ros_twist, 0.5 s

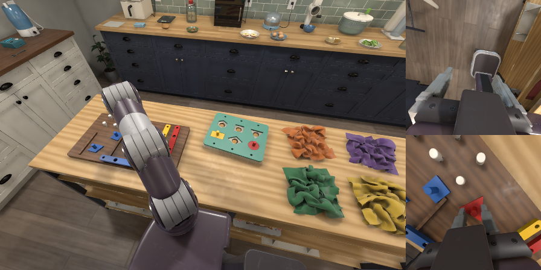R 442 -565 66, 17 -11 -98, -56 -83 0, 36. L 317 231 186, 0 0 -100, 0 -100 0, 94. Base. Head -78 51. Camera -42 -76 752, 13 -61 -78, -98 -21 0

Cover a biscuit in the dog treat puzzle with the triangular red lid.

right_twist: {linear: {x: -0.001, y: 0.000, z: -0.015}, angular: {x: 0.00, y: 0.00, z: 0.00}}
right_gripper: {position: 0.036}
left_twist: {linear: {x: 0.000, y: 0.000, z: 0.000}, angular: {x: 0.00, y: 0.00, z: 0.00}}
left_gripper: {position: 0.094}
cmd_vel: {linear: {x: 0.000, y: 0.000}, angular: {z: 0.000}}
head: {pan: 0.00, tilt: 0.00}
